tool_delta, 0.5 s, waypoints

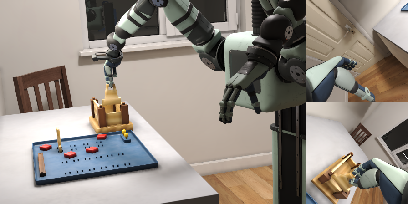R -191 358 1961, -2 100 2, -29 -2 96, 5, tips 12 30 105, 18 47 106, 2 47 107, -8 34 55. L 177 288 1104, 0 100 0, 86 0 50, 81, tips 13 10 103, 18 -89 104, 3 -89 105, -11 -90 102. Base. Camera 554, -1 22 98, 100 7 0

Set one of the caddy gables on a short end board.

R499502506501498498495t500510497i500496499m501494497r500500500 L500500500500500500500 B500500500
